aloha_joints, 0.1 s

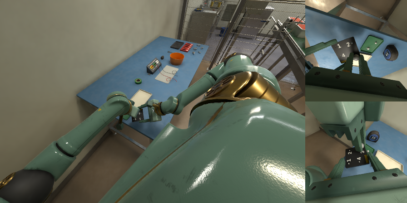R joints 28 81 -79 133 -17 -34 -116, 345 -247 105, 69 42 -59, 70 -58 41, 70. L joints 62 -14 -85 75 69 -85 39, 388 -224 116, 23 -36 -90, 95 30 12, 17. Torso joints 423. Camera 90 -58 605, 41 -48 -78, -75 -66 0
[1.087, -0.246, -1.481, 1.303, 1.211, -1.481, 0.676, 0.16, 0.497, 1.411, -1.384, 2.330, -0.303, -0.585, -2.027, 0.63, 0.423]

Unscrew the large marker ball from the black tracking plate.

[1.020, -0.259, -1.407, 1.296, 1.163, -1.542, 1.164, 0.00, 0.499, 1.412, -1.384, 2.329, -0.301, -0.582, -2.027, 0.54, 0.424]
